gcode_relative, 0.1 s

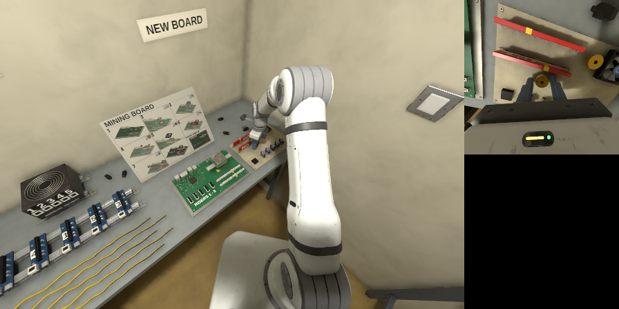R 623 162 25, 0 0 -100, 96 -29 0, 35. Base. Head 11 51. Camera -1 165 694, 62 12 -78, 20 -98 0

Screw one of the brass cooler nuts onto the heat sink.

G91 G1 X0.0 Y0.0 Z0.0 A0.0 B0.0 C0.0 S21.8
